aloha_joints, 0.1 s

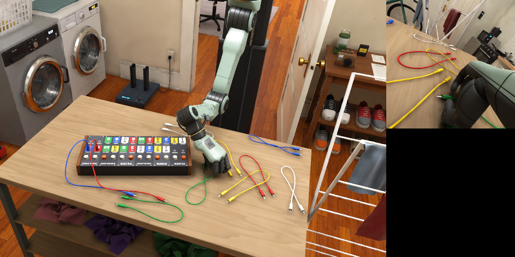R joints 9 25 91 44 -100 -56, 637 67 8, -2 15 -99, 46 88 12, 13, tips 22 34 129, 23 78 130, 8 53 90, -14 49 80. Torso joints 600. Base. Camera 1662 220 993, -77 -20 -60, -30 95 6
[0.160, 0.434, 1.592, 0.765, -1.745, -0.972, 0.11, 0.022, 0.034, 0.129, 0.023, 0.078, 0.130, 0.008, 0.053, 0.090, -0.014, 0.049, 0.080, 0.600, 0.000, 0.000, 0.000]

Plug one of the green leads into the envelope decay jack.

[0.158, 0.423, 1.584, 0.763, -1.733, -0.985, 0.11, 0.022, 0.034, 0.129, 0.023, 0.078, 0.130, 0.008, 0.053, 0.090, -0.014, 0.049, 0.080, 0.600, 0.000, 0.000, 0.000]
